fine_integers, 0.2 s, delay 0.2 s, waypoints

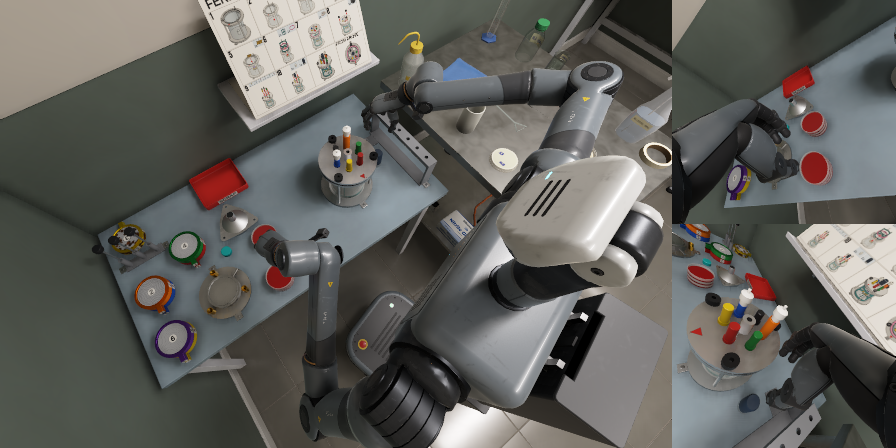R 524 -387 239, 2 2 -100, 91 41 2, 58, tips 17 10 124, 27 83 125, 6 84 125, -13 40 67. L 476 132 245, 1 1 -100, -100 -3 -1, 37, tips 17 -20 124, 26 -73 125, 6 -73 125, -13 -40 66. Base. Camera 180 229 1043, 27 -30 -92, -77 -64 -2
52434,-38738,23853,16958,26373,349,5751,1654,971,12382,2690,8348,12466,560,8395,12452,-1307,3987,6671,47581,13171,24548,-22447,21786,66,3675,1719,-1996,12362,2591,-7316,12481,560,-7327,12499,-1313,-4047,6646,0,0,0

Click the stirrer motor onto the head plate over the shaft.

52160,-41553,14853,19245,24708,120,5703,1672,994,12381,2687,8366,12467,560,8370,12429,-1311,3987,6681,47476,13099,24448,-22513,21780,99,3686,1727,-2006,12364,2560,-7393,12500,560,-7314,12498,-1323,-4046,6656,4,0,6
